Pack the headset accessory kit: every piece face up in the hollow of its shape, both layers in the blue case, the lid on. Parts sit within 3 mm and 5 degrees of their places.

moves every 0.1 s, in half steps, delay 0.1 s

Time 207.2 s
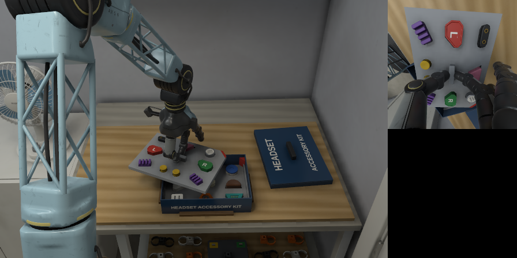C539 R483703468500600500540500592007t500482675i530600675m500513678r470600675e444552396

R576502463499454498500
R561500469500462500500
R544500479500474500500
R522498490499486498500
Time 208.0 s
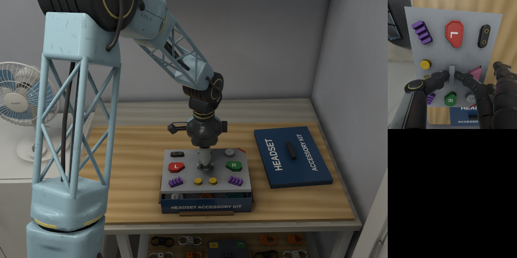C539 R501704459501600500501500600007t500482675i530600675m500513678r470600675e457551393

R502520499513500495500
R502520499
R500512500
R497508499
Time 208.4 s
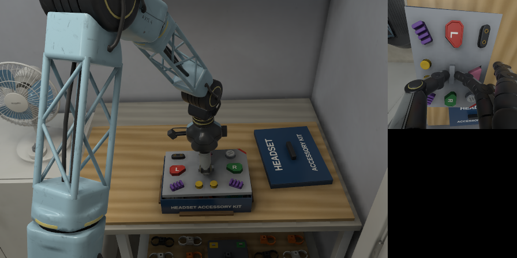C539 R502707460503600506502494600007t500482675i530600675m500513678r470600675e458550393

hold
R496500495
R494500496
hold
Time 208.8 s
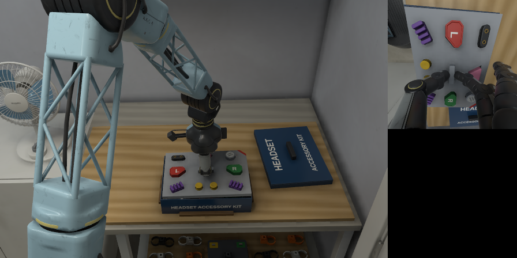C539 R501709459503600506502494600007t500482675i530600675m500513678r470600675e458551393

R499500498
R500504500
R500510500498500501500
R501512502497500503500
